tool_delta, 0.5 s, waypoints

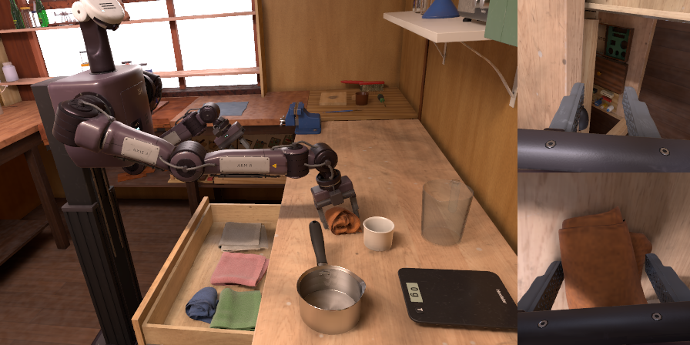R 195 607 965, 25 97 3, 96 -25 12, 85. L -89 544 1358, 57 82 -8, -81 58 11, 40. Base. Camera 1514, -3 42 91, 100 7 0

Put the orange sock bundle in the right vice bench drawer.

R500498504500500500456 L500500500500500500500 B500500500
